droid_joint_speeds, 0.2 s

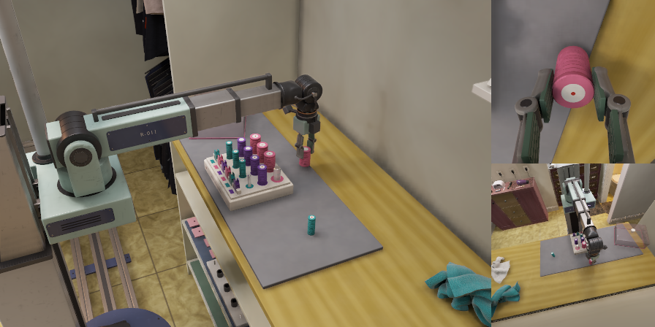R joints 0 90 115 115 0 -90 73, 740 2 934, 0 0 -100, 95 30 0, 35. Torso joints 668. Base. Camera 67 -1230 1854, 29 77 -57, 93 -37 -3

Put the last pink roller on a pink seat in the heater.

[0.12, 0.20, -0.065, -0.065, 0.00, -0.19, -0.59, 0.72, 0.000, 0.000, 0.000, 0.00]
